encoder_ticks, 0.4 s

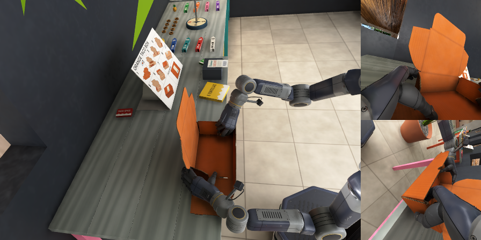R joints 11 54 -42 74 53 -80 -84, 599 -15 32, 57 -3 -82, -26 94 -22, 16, tips 16 34 123, 24 66 125, 7 63 124, -10 43 59, -22 41 53. L joints 30 18 -7 80 82 -53 -23, 605 226 34, 45 -80 -40, -86 -27 -43, 96, tips 22 15 122, 21 -106 124, 4 -107 125, -13 -107 122, -28 -105 102. Torso joints 447. Base. Camera 354 710 874, 37 -60 -70, -90 -42 -12
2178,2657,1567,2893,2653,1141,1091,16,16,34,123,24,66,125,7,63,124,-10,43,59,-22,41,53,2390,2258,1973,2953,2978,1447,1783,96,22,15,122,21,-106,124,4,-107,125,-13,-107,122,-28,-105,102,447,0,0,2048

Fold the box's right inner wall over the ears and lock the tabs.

2188,2644,1602,2883,2707,1147,1070,0,18,62,112,22,53,121,6,55,120,-10,42,58,-22,41,52,2375,2252,1969,2936,2992,1466,1750,96,12,20,118,21,-105,125,4,-106,125,-13,-107,122,-28,-104,102,447,0,0,2048
